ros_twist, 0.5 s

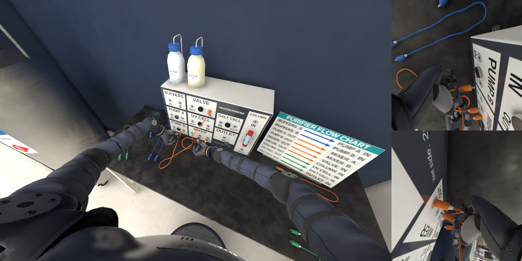R 606 150 99, 55 82 13, -4 18 -98, 0, tips 17 37 107, 19 52 108, 7 45 63, -10 43 56, -22 41 51. L 608 244 97, 31 -88 -36, 7 -35 93, 0, tips 17 -37 107, 22 -52 108, 6 -45 63, -10 -43 56, -22 -41 51. Base. Head 14 49. Camera 126 19 766, 64 16 -75, 24 -97 0

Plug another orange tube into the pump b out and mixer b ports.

right_twist: {linear: {x: 0.000, y: -0.001, z: 0.000}, angular: {x: 0.00, y: 0.00, z: 0.00}}
right_gripper: {position: 0.000}
right_thumb: {thumb_x: 0.000, thumb_y: 0.000, thumb_z: 0.000}
right_index: {index_x: 0.000, index_y: 0.000, index_z: 0.000}
right_middle: {middle_x: 0.000, middle_y: 0.000, middle_z: 0.003}
right_ring: {ring_x: 0.000, ring_y: 0.000, ring_z: 0.000}
right_little: {little_x: 0.000, little_y: 0.000, little_z: 0.000}
left_twist: {linear: {x: 0.022, y: -0.011, z: -0.009}, angular: {x: 0.00, y: 0.03, z: 0.01}}
left_gripper: {position: 0.000}
left_thumb: {thumb_x: 0.000, thumb_y: 0.007, thumb_z: 0.003}
left_index: {index_x: -0.002, index_y: -0.005, index_z: 0.004}
left_middle: {middle_x: 0.000, middle_y: 0.000, middle_z: 0.000}
left_ring: {ring_x: 0.000, ring_y: 0.000, ring_z: 0.000}
left_little: {little_x: 0.000, little_y: -0.003, little_z: -0.002}
cmd_vel: {linear: {x: 0.000, y: 0.000}, angular: {z: 0.000}}
head: {pan: 0.00, tilt: 0.00}
